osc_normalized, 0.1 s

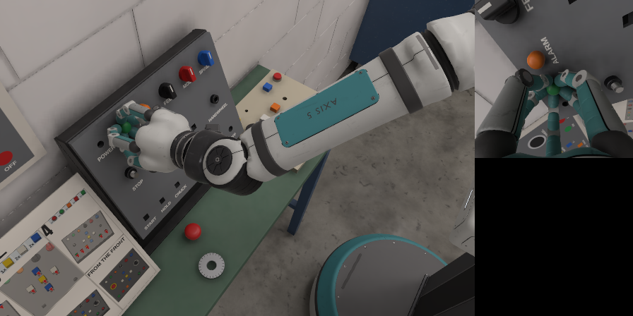R 728 422 294, 93 -1 -37, -5 99 -15, 16, tips 0 -16 145, 15 -5 145, 9 13 145, -10 13 145, -15 -5 145. Base. Camera 341 665 831, 30 -47 -83, -82 -58 4

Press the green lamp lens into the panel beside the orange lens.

[-0.012, 0.001, 0.004, 0.000, 0.000, 0.000, 0.99, 0.000, 0.000, 0.000, 0.000, 0.000, 0.000, 0.000, 0.000, 0.000, 0.000, 0.000, 0.000, 0.000, 0.000, 0.000, 0.000, 0.000, 0.000]
